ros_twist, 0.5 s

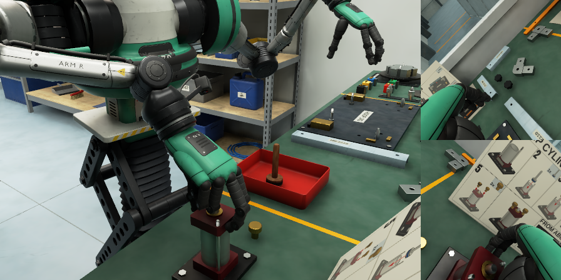R 437 -142 116, -1 -1 -100, 98 21 -1, 55, tips 15 10 125, 24 80 126, 6 80 126, -10 43 56, -22 42 51. L 315 447 258, 1 0 -100, -100 0 -1, 96, tips 15 12 123, 21 -106 124, 4 -106 125, -12 -107 122, -28 -104 102. Base. Camera 777 -443 435, -69 60 -40, 66 75 -2

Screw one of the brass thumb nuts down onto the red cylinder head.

right_twist: {linear: {x: -0.007, y: 0.036, z: 0.123}, angular: {x: 0.00, y: 0.00, z: 0.03}}
right_gripper: {position: 0.065}
right_thumb: {thumb_x: 0.000, thumb_y: -0.006, thumb_z: 0.000}
right_index: {index_x: 0.000, index_y: 0.012, index_z: 0.000}
right_middle: {middle_x: 0.000, middle_y: 0.014, middle_z: 0.000}
right_ring: {ring_x: 0.002, ring_y: -0.006, ring_z: 0.012}
right_little: {little_x: 0.000, little_y: -0.004, little_z: 0.011}
left_twist: {linear: {x: 0.000, y: 0.000, z: 0.000}, angular: {x: 0.00, y: 0.00, z: 0.00}}
left_gripper: {position: 0.096}
left_thumb: {thumb_x: 0.000, thumb_y: 0.000, thumb_z: 0.000}
left_index: {index_x: 0.000, index_y: 0.000, index_z: 0.000}
left_middle: {middle_x: 0.000, middle_y: 0.000, middle_z: 0.000}
left_ring: {ring_x: 0.000, ring_y: 0.000, ring_z: 0.000}
left_little: {little_x: 0.000, little_y: 0.000, little_z: 0.000}
cmd_vel: {linear: {x: 0.000, y: 0.000}, angular: {z: 0.000}}
